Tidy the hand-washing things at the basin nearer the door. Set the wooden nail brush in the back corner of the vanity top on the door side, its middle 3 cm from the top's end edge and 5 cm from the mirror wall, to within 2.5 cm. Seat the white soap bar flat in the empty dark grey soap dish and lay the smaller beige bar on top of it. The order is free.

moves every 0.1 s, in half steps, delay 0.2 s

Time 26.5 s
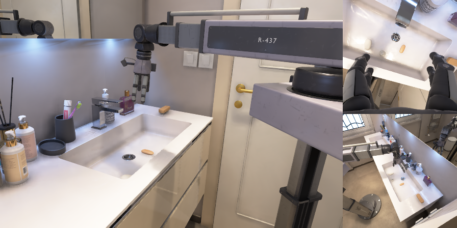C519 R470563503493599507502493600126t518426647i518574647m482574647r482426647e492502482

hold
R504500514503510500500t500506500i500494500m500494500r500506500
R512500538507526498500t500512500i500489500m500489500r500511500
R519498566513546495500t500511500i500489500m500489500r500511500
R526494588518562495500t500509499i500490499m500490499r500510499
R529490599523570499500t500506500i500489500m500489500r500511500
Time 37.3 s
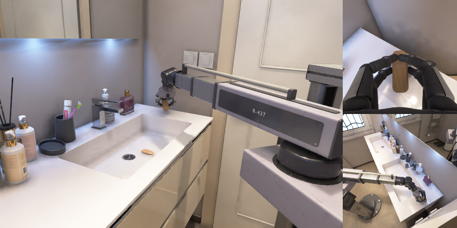C519 R493595592489573567599500517000t518490641i518503639m482523646r482477646e512550529

R459498530500460500500t500492503i500511504m500489497r500510497
R459500530500460500500t500499500i500502500m500482494r500518494
R458500529500460500500t500503498i500496498m500481493r500519493
R459500530500460500500t500507497i500491496m500477491r500523492
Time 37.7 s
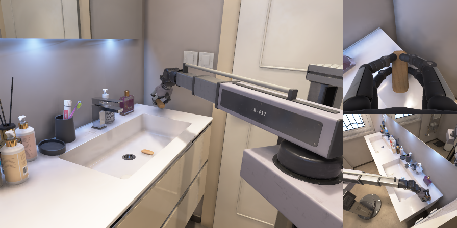C519 R484595599470573561590500544008t518485644i518509642m482523646r482476646e513550539

R456500533499460499500i500493497m500476491r500524491
R454500533500460500500
R452500535500462500500t500501500i500499499m500477491
R451500536500462500500t500500501i500501500m500479492r500522492
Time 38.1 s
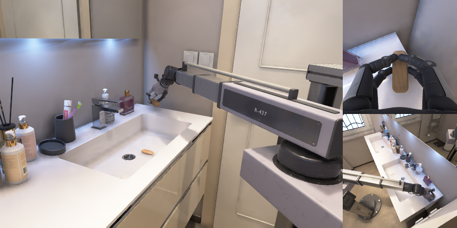C519 R474595605454574549573500569000t518489642i518504640m482523646r482477646e513550552

R454500536500468500500t500499501i500502501m500480493r500520493
R459498530500474500500t500498500i500502501m500481493r500519493
R474500520500484500500t500498500i500502501m500482494r500518494
R490500508i500503501m500483494r500517494
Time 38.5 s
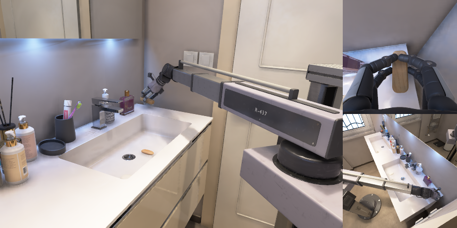C519 R463595613442573535552500585000t518489642i518504640m482523646r482477646e509550568

Rt500501500i500499500m500480493r500520493
Rt500503499i500496498m500477491r500523491
R500500500t500503499i500495498m500476491r500524491
R497500500499500499500i500497499m500477492r500523492
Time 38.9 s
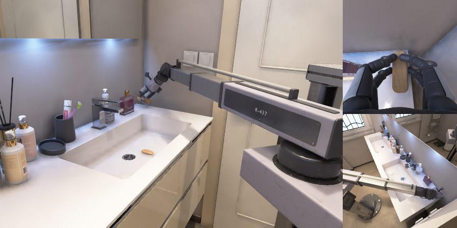C519 R460595615440574531546500589003t518488642i518506641m482523646r482477646e507550573

R486508506497500494500t500499500i500500501m500479492r500521492
R478514512495500490500i500502501m500480493r500520493
R481520509492500488500t500498501i500503501m500482494r500519494
R490518505494500486500m500481494
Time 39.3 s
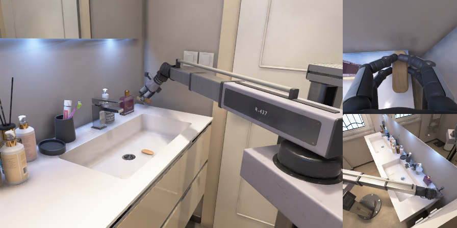C519 R459596615441575530546500589000t518489642i518504640m482523646r482477646e505550574

R496516502495500487500t500500501i500500499m500480493r500520493
R496512502495500490500t500501500
Ri500499500
R500502500497500497500i500500501
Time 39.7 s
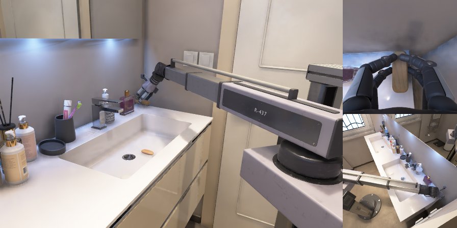C519 R456600617448581527546499589002t518488643i518506641m482523646r482477646e499550578

R501500499499500499500t500499500i500501501m500481494r500519494
R500500500m500482494r500518494
Rt500498500i500502500m500483494
Rt500494502i500508503m500489497r500511497
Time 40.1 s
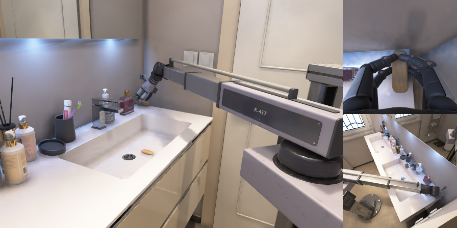C519 R456601617450583525546500589002t518488643i518506641m482523646r482477646e497550579

Rt500484504i500520505m500502500r500498500
R500500500501500501500t500479503i500527505m500512500r500489500
Ri500522503m500513500r500487500
R500498500
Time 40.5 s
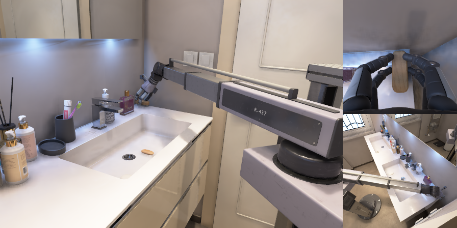C519 R456601617450583525546500589026t518476646i518518645m482525646r482475646e497550579

R500496500500500503500t500497500m500504500r500495500
R503490500503500508500r500499500
R507482495506500514500
R515470484511500521500
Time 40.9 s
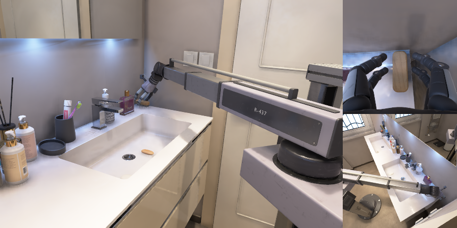C519 R456600617449582526546500589055t518465646i518535647m482536646r482464646e498550578

R523464469513500525500
R534474439509500517500
R541494413
R536504395499500499500
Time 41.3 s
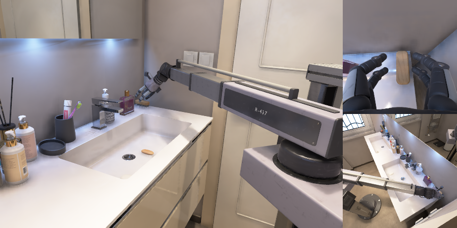C519 R459594612438571532546500589055t518464646i518535647m482536646r482464646e506550571

R526506388497498497500
R513506388497498494500
R503506389
R496506388498498496500
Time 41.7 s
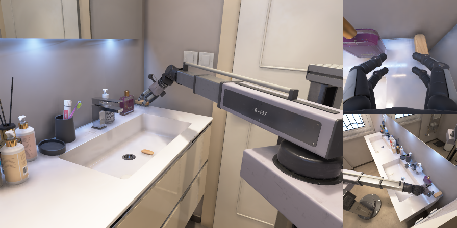C519 R466594590438572531545500589055t518464646i518535647m482536646r482464646e514550550

R492508387498498496500
R487506386497498494500
R486506387
R485506389497500497500
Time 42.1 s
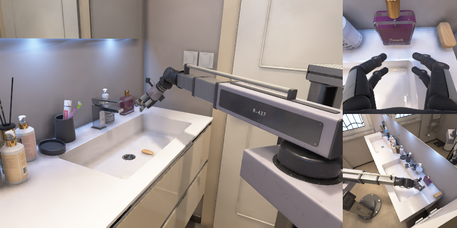C519 R465596565440574530544500590055t518464646i518535647m482536646r482464646e514550528

R485506389497498497500
R485506389498498496500
R485506389497498494500
R483506388
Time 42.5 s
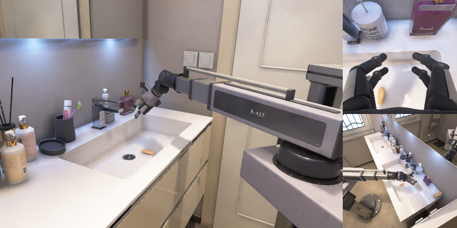C519 R462597541441576528544500590055t518464646i518535647m482536646r482464646e512550506

R483506388498498496500
R483506388498498496500
R485506389496498496500
R485506389496498496500
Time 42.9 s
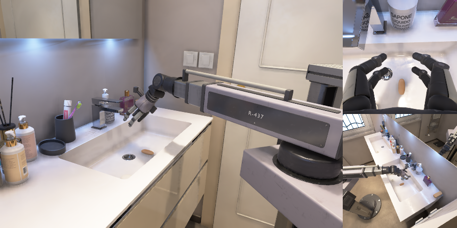C519 R458598517444578527543499590055t518464646i518535647m482536646r482464646e509550484

R485506389497498494500
R485506389
R483504390498500496500
R483506390497498494500
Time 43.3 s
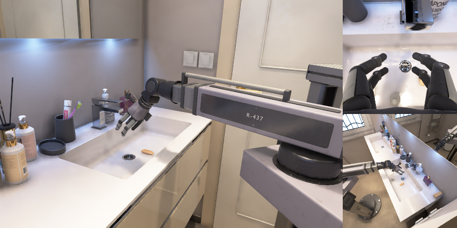C519 R454600493446580525542500591055t518464646i518535647m482536646r482464646e507550463

R485506395
R487504407497498497500
R491504427497500497500
R493502454
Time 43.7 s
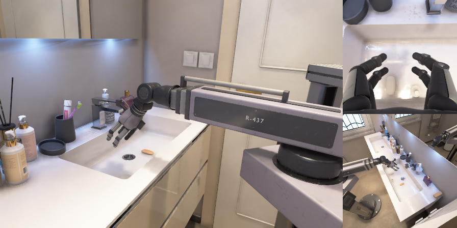C519 R451601470448582524541499591055t518464646i518535647m482536646r482464646e504550444

R496500478
R497500492499498499500
hold
hold
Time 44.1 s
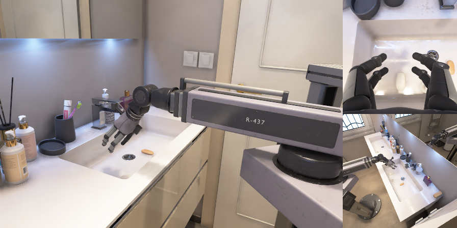C519 R450601461449583523541500591055t518464646i518535647m482536646r482464646e503550435

hold
hold
R500508500e501510499
R500522500e501524499
R500540500e500536500
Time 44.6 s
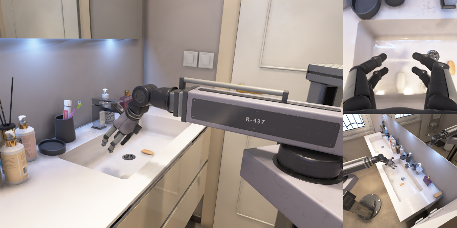C519 R450601461450583522541500591055t518464646i518535647m482536646r482464646e503550435

R500552500e496544502
R500558500e494546503
R500556500e496544502
R500554500e499544501
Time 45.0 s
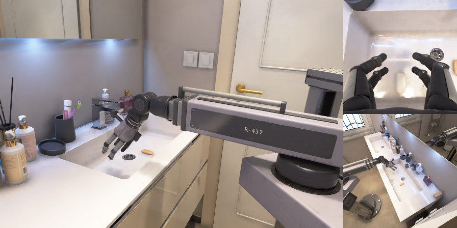C519 R450610461451584522541500591055t518464646i518535647m482536646r482464646e502557435

R500552500e500544500
R500554500e500546500
R500550500e501544499
R500540500e507546495
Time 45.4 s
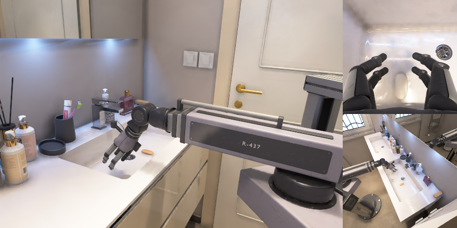C519 R450620461451584522541500591055t518464646i518535647m482536646r482464646e502567435

R500524500e507528495
hold
R500498500
hold
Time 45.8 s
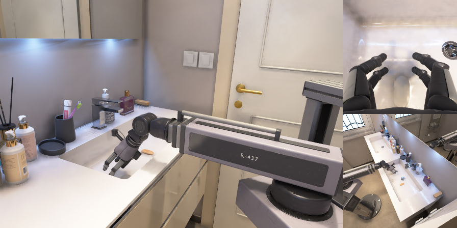C519 R450627461450583523541500591055t518464646i518535647m482536646r482464646e503576435

hold
R500502500500500497500
R500506500497500494500
hold
hold
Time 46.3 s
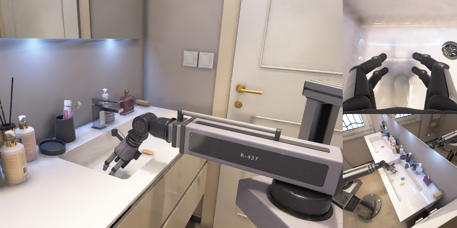C519 R450627461450584523541500591055t518464646i518535647m482536646r482464646e502576435

hold
R519508493498500493500
R539516484495500485500
R553522478490500478500
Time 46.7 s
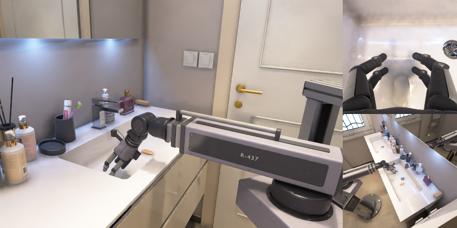C519 R450628461452585521541500591055t518464646i518535647m482536646r482464646e501576436

R554524476489500476500
R543518482491500481500
R529512489494500486500
R513506495497498492500
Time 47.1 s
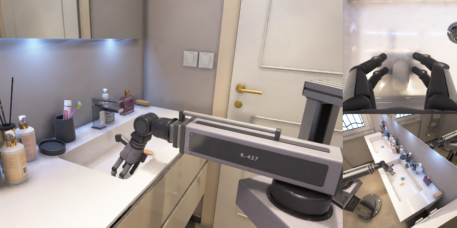C519 R460632456464592516541500591055t518464646i518535647m482536646r482464646e504576434

Rr500500501
hold
hold
Rt500505500i500494500m500495501r500505501
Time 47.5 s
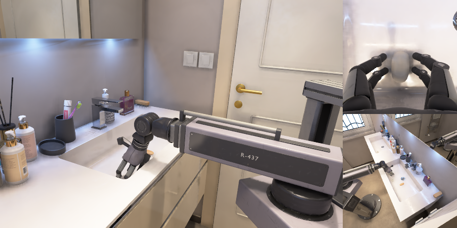C519 R463633455470594513540500592055t518464646i518535647m482536646r482464645e504575435

Rt500511500i500489500m500489501r500511501
Rt500511500i500489500
Rt500504500i500495500m500489501
Rt500503500i500497500m500488501r500512501
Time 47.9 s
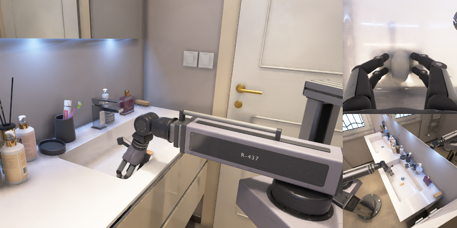C519 R463633455470594513540500592041t518472646i518529647m482535646r482464646e504575435

Rm500492501r500508501
Rt500504499i500493498m500494500r500507500
Rt500510497i500485495m500484497r500516497
R499502501500500500500t500507498i500488496m500485498r500516498
Rt500499500i500499500m500488500r500513500
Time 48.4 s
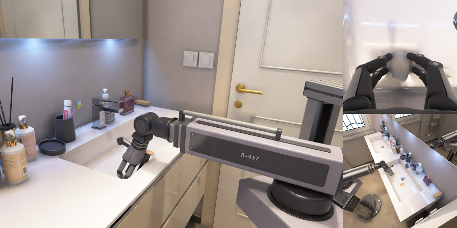C519 R463633455470595513540500592027t518478646i518521646m482536645r482464645e503575435

Rt500493501i500509502m500496502r500504502
Rt500491502i500511503m500500503r500503503
Ri500510502
Rr500504503
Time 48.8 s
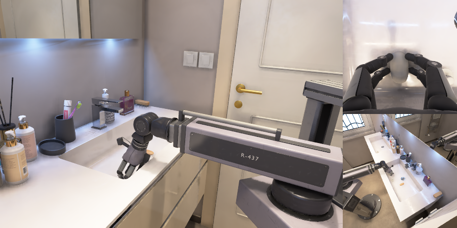C519 R464634455471595513540500592029t519476646i518521645m482529644r482469644e503576435

R496498502m500500503
R496496502r500505503
R496496502m500500503
Rr500505502
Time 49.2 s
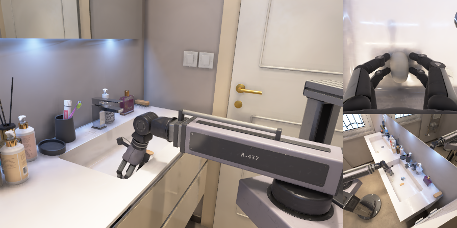C519 R464633455471595512540501592041t519472647i518528647m482529646r482469646e503575436

hold
hold
Rm500499500r500501500
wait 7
R496498502
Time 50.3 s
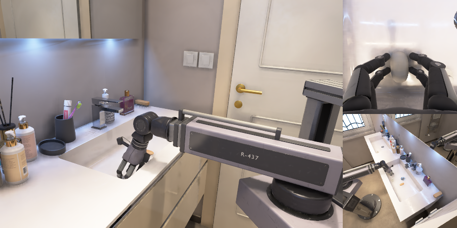C519 R464633455471595512540500592041t519472647i518528647m482528646r482470646e503575435

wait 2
R496494502
R496484502e500484500
R497468500e501468499
R500454500e503460497
R500442500e506454497
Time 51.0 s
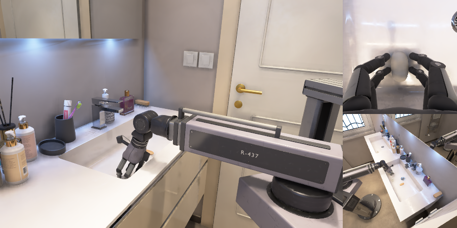C519 R463631455471595513540500592041t519472647i518528647m482528647r482471647e503574435

R500442500e506454497
R500444500e503456500
R499444501e500456500
R500446500e500456500
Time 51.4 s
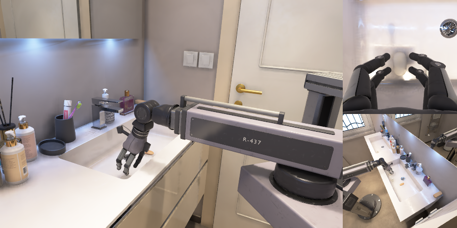C519 R463621455469594514540500592041t519472647i518528647m482528647r482471647e504564435

R500446500e500454500
R500454500e496456502
R500466500e494464503
hold
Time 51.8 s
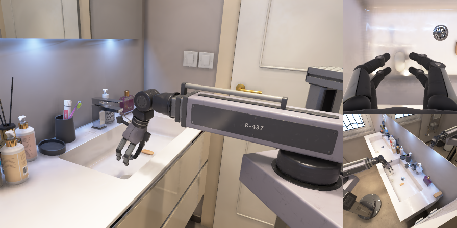C519 R463611455469594513540500592041t519472647i518528647m482528647r482471647e504554435

hold
hold
hold
R499500499500498500500t500499500m500501500
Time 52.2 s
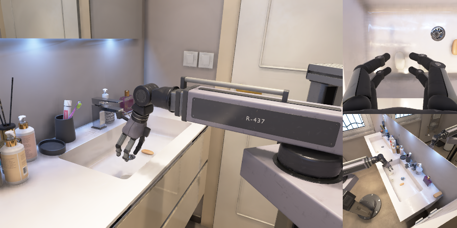C519 R463608455470595513540500592041t519472647i518528647m482528647r482471647e503550435

R499500499501496501500t500494500i500506500m500507500r500494500
R499500499501496501500t500492500i500508500m500508500r500493500
R499498499t500494500
R497498500
Ri500501500
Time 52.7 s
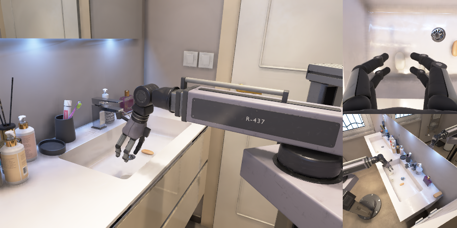C519 R463608455470594513538500592050t519467647i518533647m482533647r482467647e504550435

hold
hold
R500504500
R500516500e500516500
R500532500e500532500
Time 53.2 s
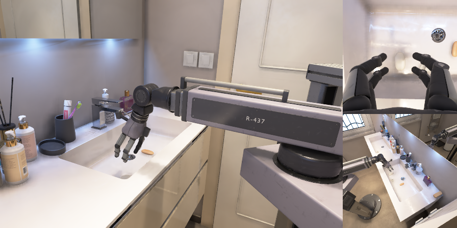C519 R463608455469594513538500592056t519464647i518536647m482536647r482464647e503550435

R500546500e499542501
R500556500e496546502
R500558500e494546503
R500558500e496544502
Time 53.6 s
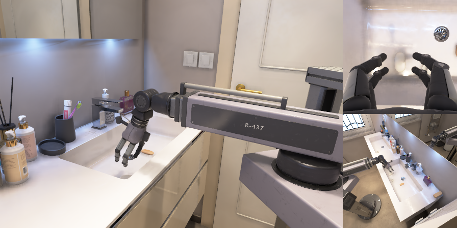C519 R463613455470594513538500592056t519464647i518536647m482536647r482464647e503555435

R500556500e500544500
R500556500e500544500
R500556500e500544500
R500548500e504544498
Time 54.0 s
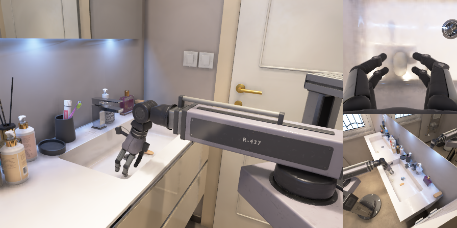C519 R463624455471595512538500592056t519464647i518536647m482536647r482464647e503565435

R500534500e507536495
hold
hold
hold
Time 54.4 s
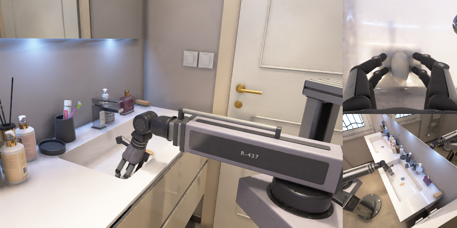C519 R463633455470594513538500592056t519464647i518536647m482536647r482464647e503575435

hold
R500500500t500502500i500499500m500499501r500501501
Rt500507500i500493500m500494501r500506501
Rt500512500i500488500m500488500r500512500
Rt500504499i500494499m500493499r500507499
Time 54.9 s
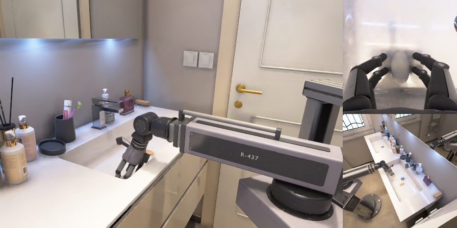C519 R463633455469594513538500592054t519465647i518535647m482536647r482464646e503575435

Rt500509497i500486496m500482496r500518496
Rt500515495i500479493m500474493r500528493
Rt500516495i500477492m500474492r500527492
Ri500486495m500475492
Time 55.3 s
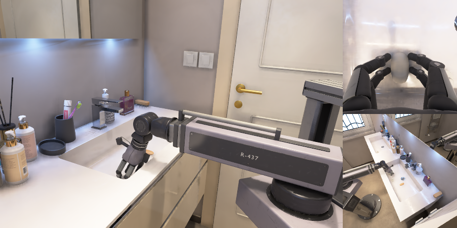C519 R463633455470594513538500592029t519477645i518522645m482528646r482471645e503575435

Rt500489504i500515506m500498501r500502501
Rt500487505i500519507m500496501r500504501
Rt500490504i500516506m500495501r500505501
Ri500507502m500493500r500506500
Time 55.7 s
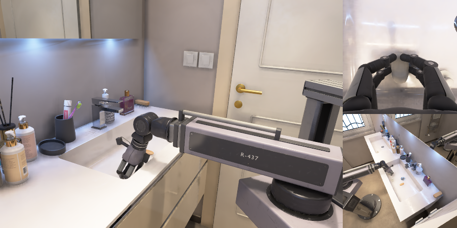C519 R463633455469594513538500592015t519482644i518513643m482528646r482472646e503575435

Ri500502501m500492500r500507501
R494500503500500503500r500508500
R489496506502500507500m500491499r500509500
R476492511505500513500m500490499r500510499
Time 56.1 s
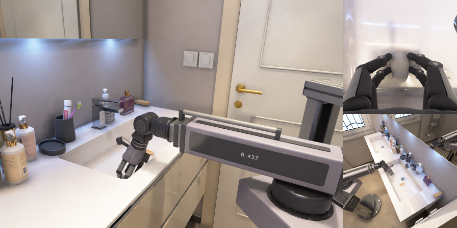C519 R463633455469594513538500592032t519476646i518524647m482528647r482472647e503575435

R464486516508500518500m500489498
R458480519510500522500r500511498
R454476521511500524500m500488497r500512497
R460478520508500521500m500487497r500513497
